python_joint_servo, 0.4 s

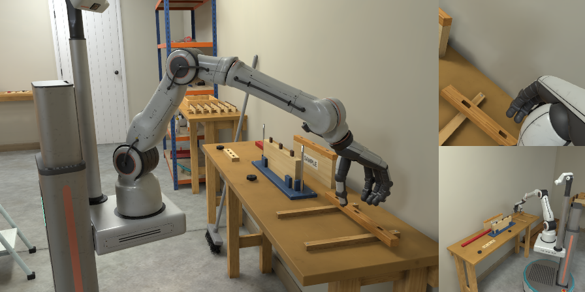R joints 50 28 86 22 49 -75, 578 -453 80, 0 0 -100, 99 -16 0, 56, tips 21 26 177, 30 103 178, 6 103 178, -17 103 173, -39 106 155. Torso joints 383. Base. Camera -255 -1187 511, 45 86 -25, 88 -47 -2
arm.servo_j([0.868, 0.483, 1.494, 0.386, 0.863, -1.301])
arm.gripper.move(0.056)
arm.move_thumb(0.021, 0.026, 0.177)
arm.move_index(0.030, 0.103, 0.178)
arm.move_middle(0.006, 0.103, 0.178)
arm.move_ring(-0.017, 0.103, 0.173)
arm.move_little(-0.039, 0.106, 0.155)
torso.move(0.383)
base.move(0.000, 0.000, 0.000)

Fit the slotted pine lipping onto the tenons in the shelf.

arm.servo_j([0.871, 0.501, 1.506, 0.416, 0.834, -1.323])
arm.gripper.move(0.043)
arm.move_thumb(0.021, 0.032, 0.177)
arm.move_index(0.030, 0.096, 0.178)
arm.move_middle(0.006, 0.098, 0.178)
arm.move_ring(-0.017, 0.098, 0.173)
arm.move_little(-0.039, 0.101, 0.155)
